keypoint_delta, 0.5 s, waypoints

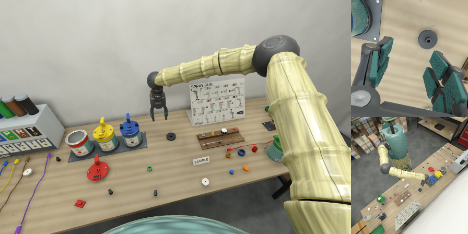R -94 607 658, 0 100 0, 99 0 17, 60. Base. Camera 817, 0 68 73, 100 0 0

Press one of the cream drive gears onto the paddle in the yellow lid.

R503501502500499500500499500 B545496384
